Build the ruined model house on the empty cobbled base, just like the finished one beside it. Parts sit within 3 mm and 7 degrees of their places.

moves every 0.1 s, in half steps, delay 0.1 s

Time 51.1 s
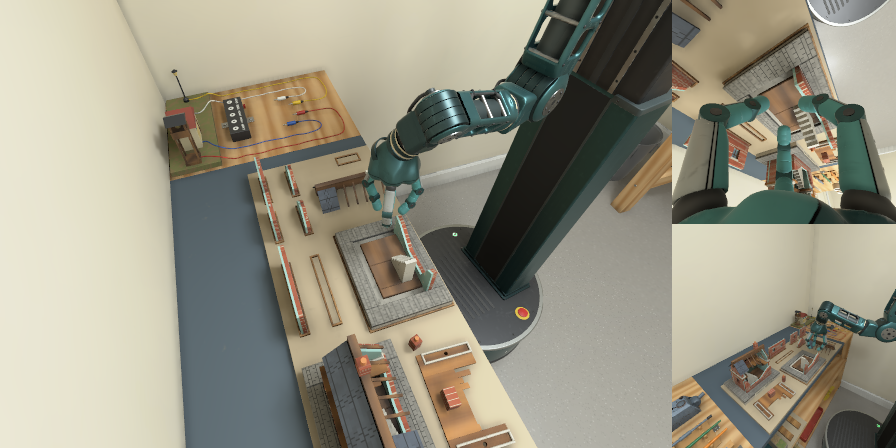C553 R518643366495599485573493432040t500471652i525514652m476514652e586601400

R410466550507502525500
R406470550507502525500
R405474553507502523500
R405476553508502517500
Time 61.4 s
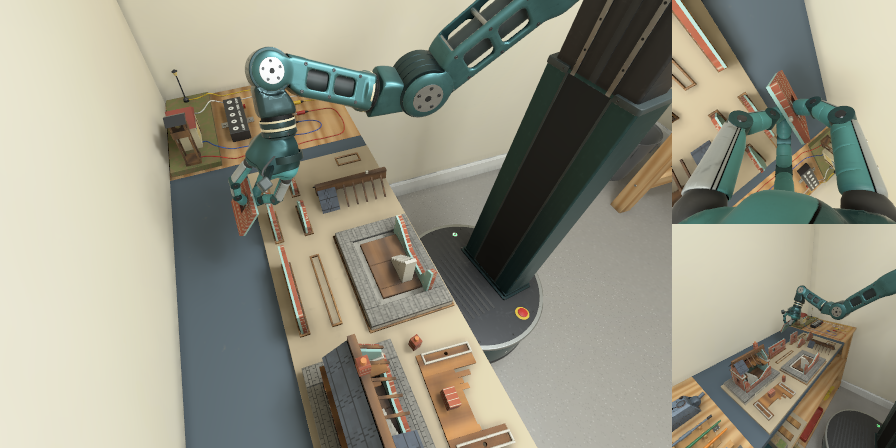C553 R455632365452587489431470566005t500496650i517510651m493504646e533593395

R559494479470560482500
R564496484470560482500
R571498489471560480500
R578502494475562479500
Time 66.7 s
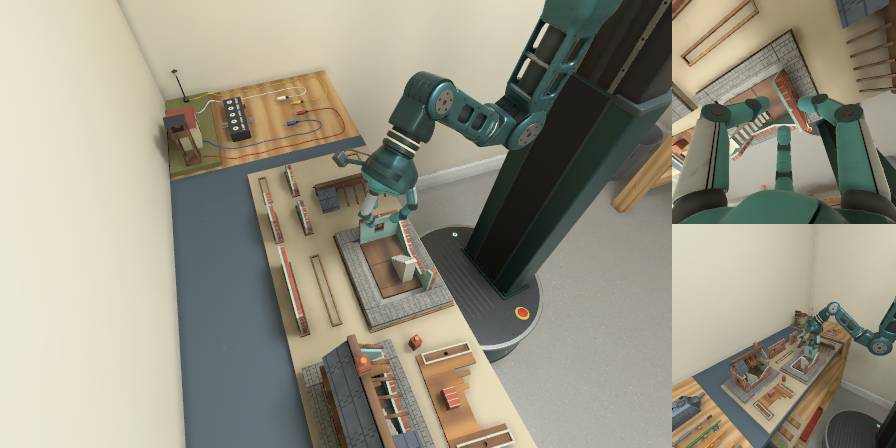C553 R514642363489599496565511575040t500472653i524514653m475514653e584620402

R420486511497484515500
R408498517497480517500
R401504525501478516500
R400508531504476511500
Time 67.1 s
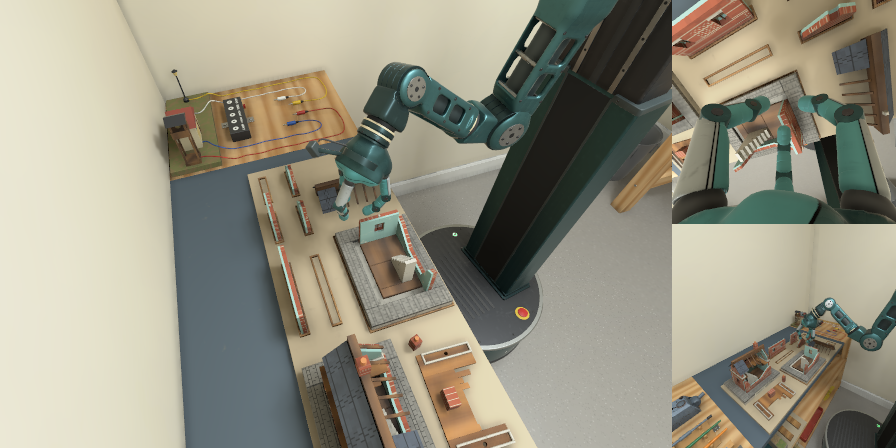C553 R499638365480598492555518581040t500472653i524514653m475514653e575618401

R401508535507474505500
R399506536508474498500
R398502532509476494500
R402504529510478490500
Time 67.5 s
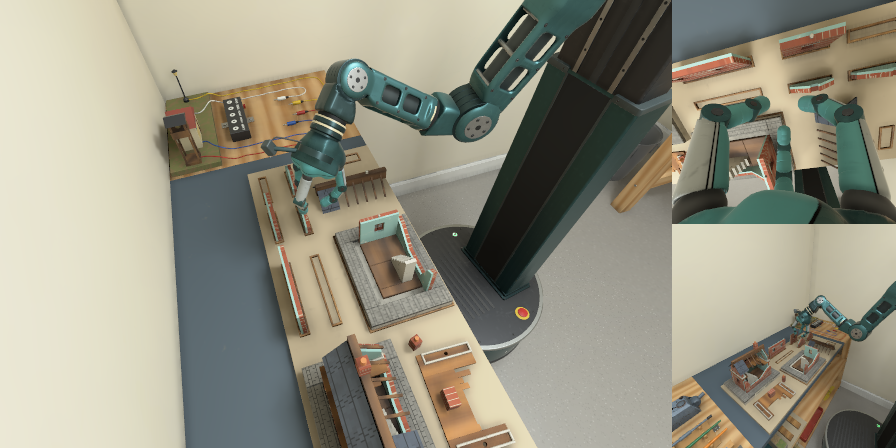C553 R477640372478597492539516591040t500472653i524514653m475514653e557612401

R408508528510480488500
R424514526508484488500
R443518522506486489500
R464518516502490491500
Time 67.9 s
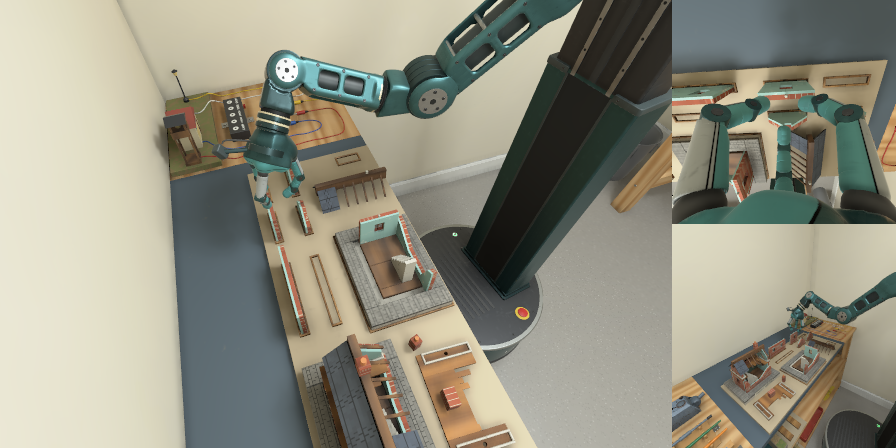C553 R458642378487599496526507596040t500472653i524514653m475514653e535596402

R482512510501494496500
R493508506502498498500
hold
hold
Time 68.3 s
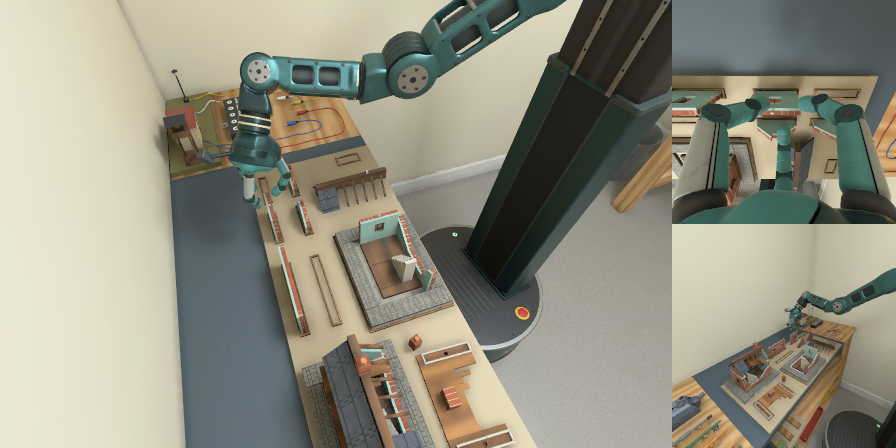C553 R453644380492600497521504598040t500472653i524514653m475514653e527588403

hold
R502500500
R502502500
R502512500
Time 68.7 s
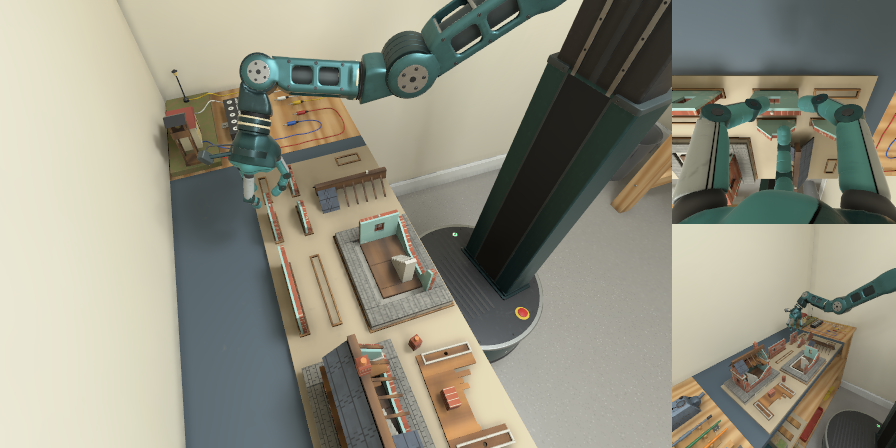C553 R453644380492600498521504598040t500472653i524514653m475514653e527588403

R502526500500502500500
R502534500
R500534500t500502500i498499500m502499500
R500524500t500504499i494497498m505497498
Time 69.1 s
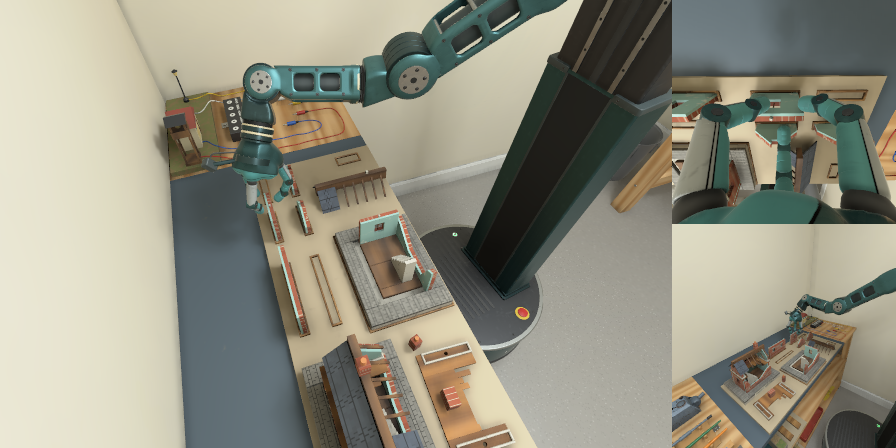C553 R453650380492600498522504597040t500472653i524514653m475514653e528588403

R500516500t500502500i498499500m502499500
R500508500
hold
hold
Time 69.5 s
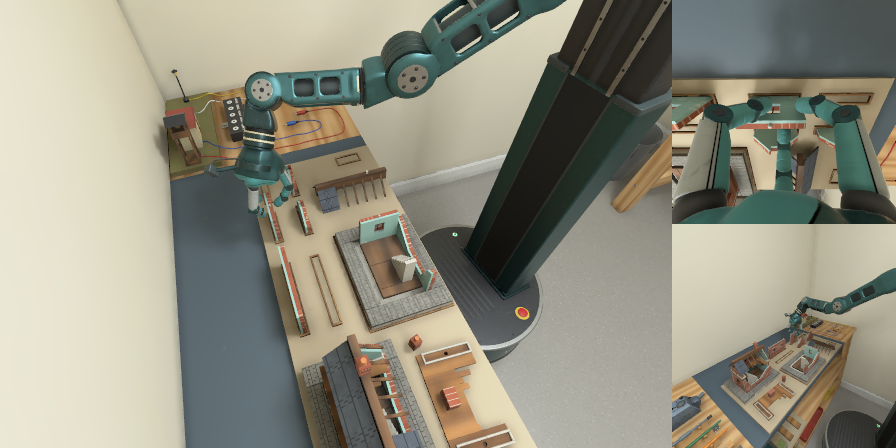C553 R453653380492600498522504597035t500474652i522513652m477513652e527588403

Rt500503500i498499500m502499500
Rt500505500i496497500m504498500
Rt500505500m504497500
Rt500505500i495497500m504497500
Rt500505500i495497500m504497500
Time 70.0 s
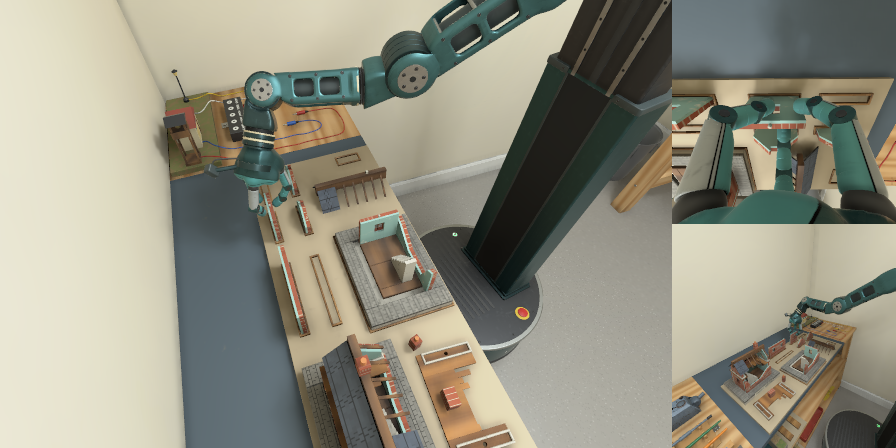C553 R453653380492600498522504597027t500479653i518511653m481511653e527588403

Rt500505500i495497500m504497500
Rt500505500i495497500m505497500
Rt500505500i495497500m502499500
Rt500501500i495497500m500500499
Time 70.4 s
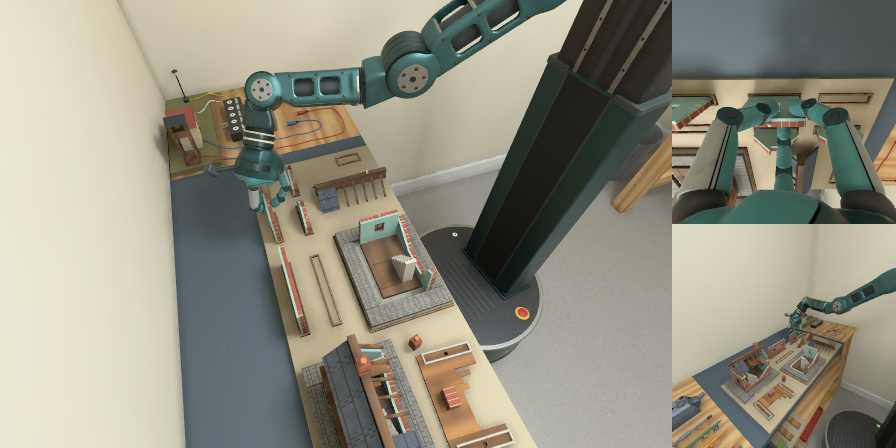C553 R453653380492600498522504597017t500485653i514508653m484509653e527588403

Ri494497499m500500499
Rt500499499i494496499
Ri494496499
Rt500499500i494496499
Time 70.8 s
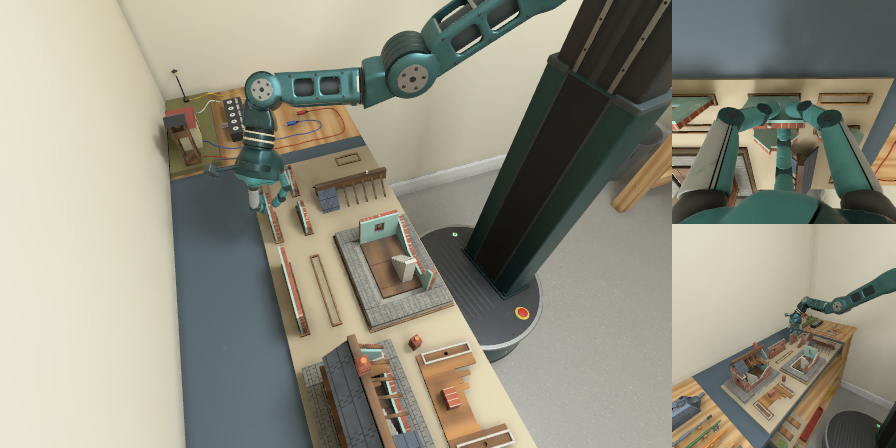C553 R453653380492600498522504597015t500485652i509505654m482510653e527588403

Rt500510496i488493492m513492494
Rt500519491i477487482m525486485
Rt500524485i470483472m533481476
Rt500518488i472484474
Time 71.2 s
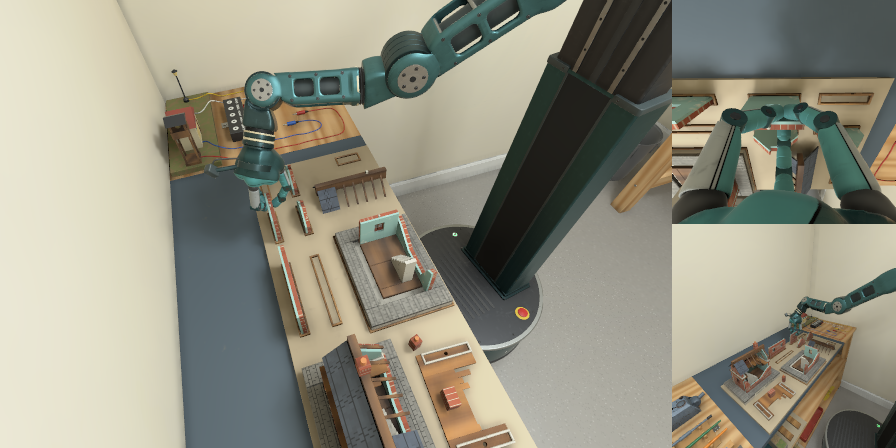C553 R453653380492600498522504597006t500492650i505503652m483510653e527588403

Rt500518488i472484475
Ri473484476
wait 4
R498498500
hold
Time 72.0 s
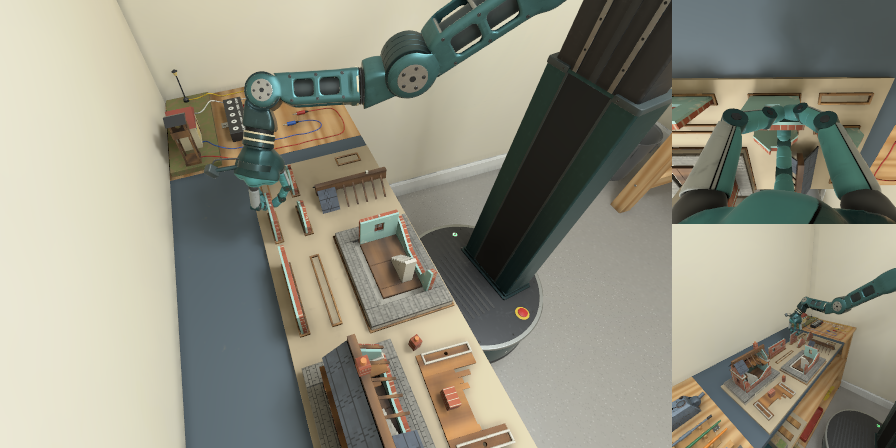C553 R453653380492600498522504597005t500493649i505503651m483510652e527587403

hold
hold
R500492500
R500484500
R500474500m532481477
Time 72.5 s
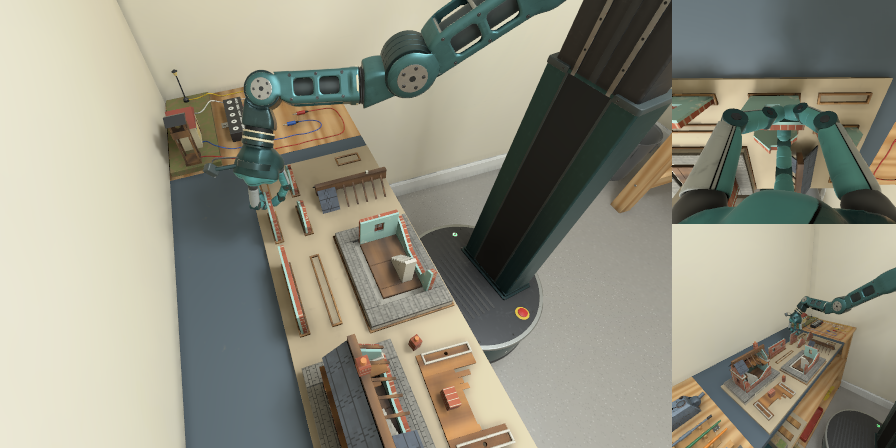C553 R453652381492600498522504597005t500493649i505503651m483510652e527587403

R500468500t500517489
R500470500
R500474500
R502486500
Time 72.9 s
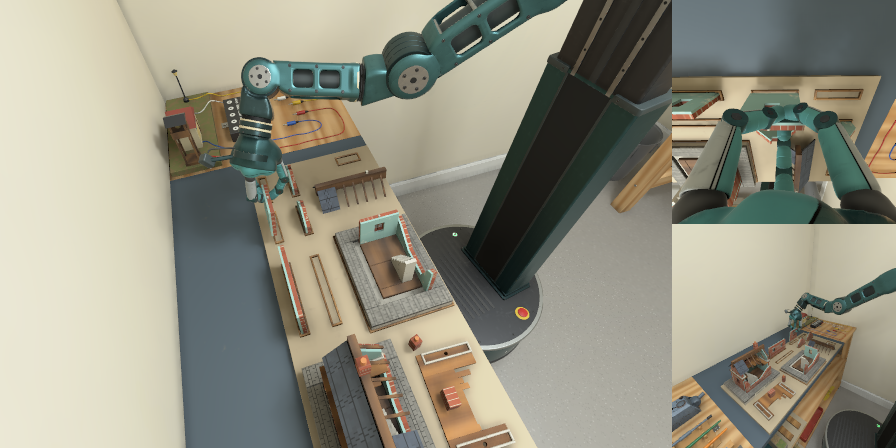C553 R453646381492600498522504597005t500493649i505503651m483510652e528588403

hold
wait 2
R500498500
R500498498
R503496495499496504500
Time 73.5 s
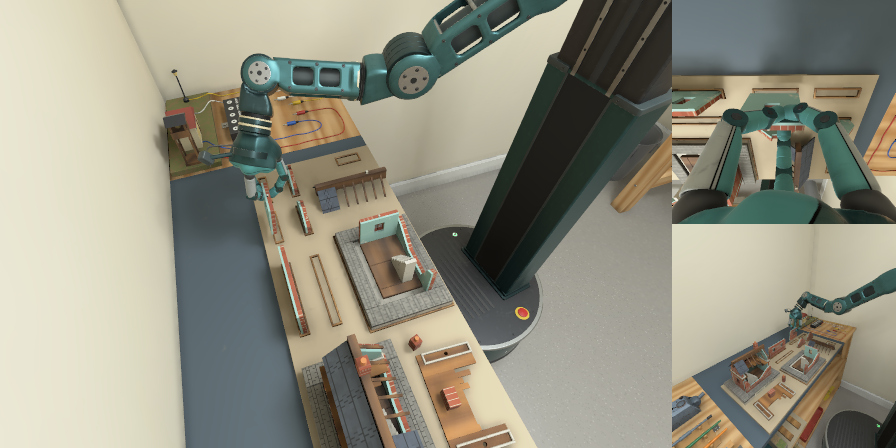C553 R453645380492600498522504597005t500493649i505503651m483510652e528588403

R506496491497490507500
R513496485497480513500
R519494482498470519500
R527496482498460527500
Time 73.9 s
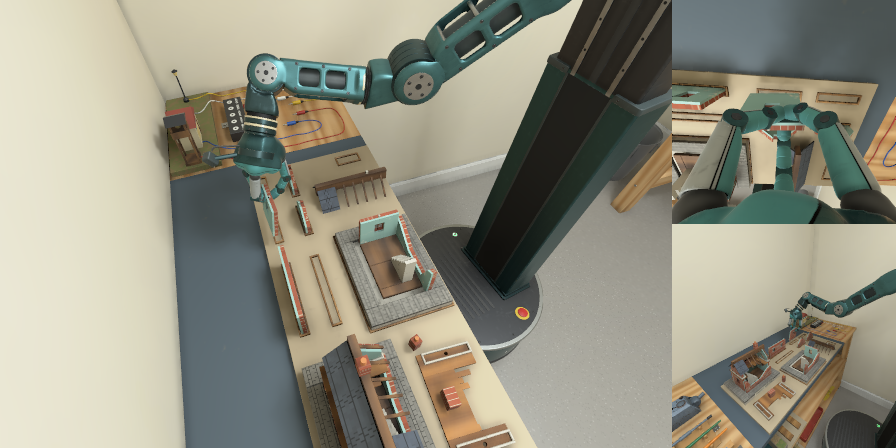C553 R454644378485599495512507599005t500493649i505503651m483510652e530591403

R531496483497454535500
R538498486500448539500
R538500488504446540500
R539502490508446539500
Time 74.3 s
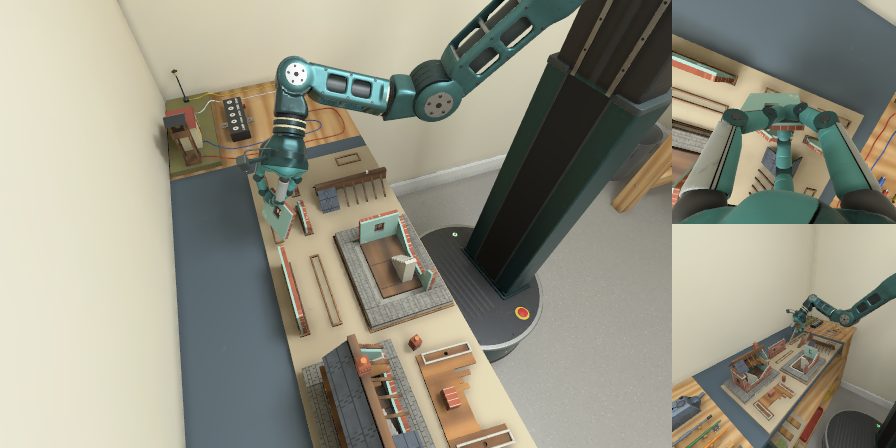C553 R461643374463592485475505597005t500493649i505503651m483510652e541602404

R539502490510448539500
R537502490514448538500
R536502488520448539500
R534500487524450538500
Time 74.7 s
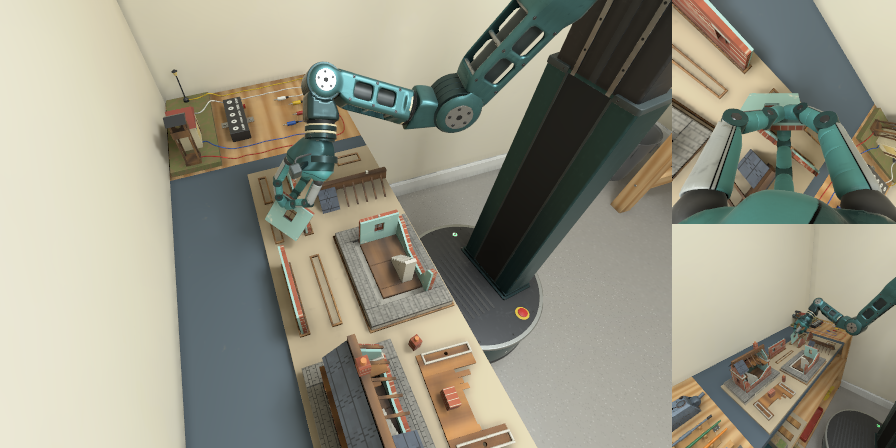C553 R468643372446580475442485580005t500493649i505503651m483510652e552609404

R534500487526450537500
R534500485530450535500
R534502485534452534500
R531500481537452531500
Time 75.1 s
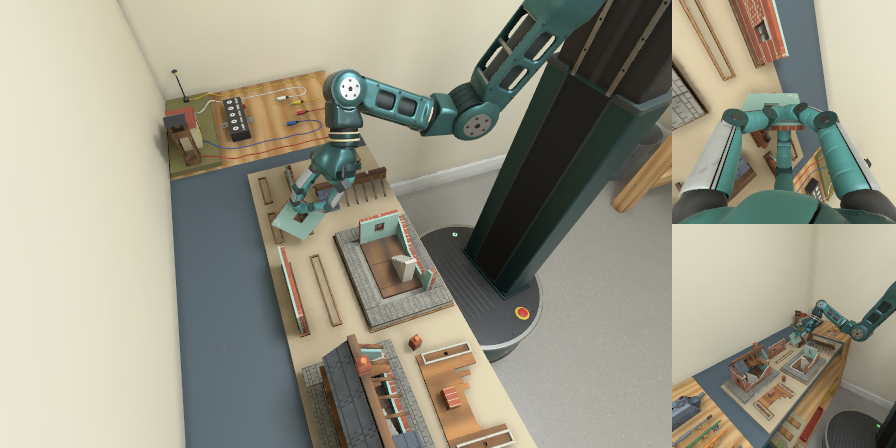C553 R475643369436570469426454549005t500493649i505503651m483510652e561614403

R529498482539454531500
R528496480541454528500
R528498480541454528500
R528496478542454526500
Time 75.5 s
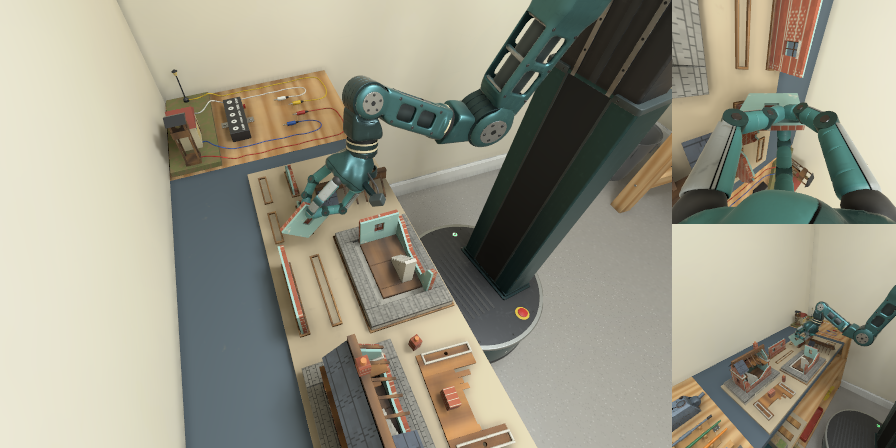C553 R481643365432565465430429506005t500494649i505503651m483510652e568616401

R528498478544454523500
R528496476546454523500
R528496476546456523500
R527496474545456521500
